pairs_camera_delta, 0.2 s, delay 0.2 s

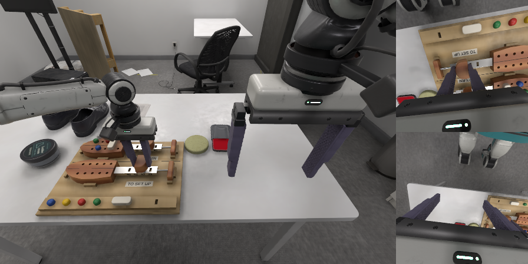R 130 65 315, 0 75 66, -100 -1 1, 128. L -181 97 568, 0 76 65, -100 0 0, 35. Base. Camera 532, 0 -75 -66

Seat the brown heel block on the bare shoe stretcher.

R: position x=+0 y=+0 z=+0 | L: position x=-3 y=+3 z=+9 rotation rx=+0.3 ry=-0.1 rz=+0.1 grip=-18 | base forward=+0 left=+0 turn_left=+0.0
